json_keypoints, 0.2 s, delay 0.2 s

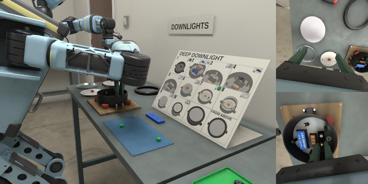R 426 -72 59, 0 1 -100, 96 27 0, 16. L 468 258 187, 0 0 -100, 2 -100 0, 94. Base. Camera 142 -955 335, 38 88 -28, 92 -39 1
{"right": {"points": [426.7, -72.8, 178.5, 409.2, -76.4, 58.6, 443.4, -66.9, 58.5]}, "left": {"points": [467.5, 257.9, 306.6, 468.8, 200.7, 186.6, 466.3, 315.0, 186.6]}, "base": [0.0, 0.0, 0.000]}

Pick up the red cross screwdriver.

{"right": {"points": [426.9, -91.0, 237.6, 397.9, -112.9, 117.5, 455.5, -67.2, 117.7]}, "left": {"points": [531.3, 278.5, 274.6, 544.7, 248.3, 154.9, 515.3, 304.8, 154.4]}, "base": [-0.2, -0.2, 0.000]}
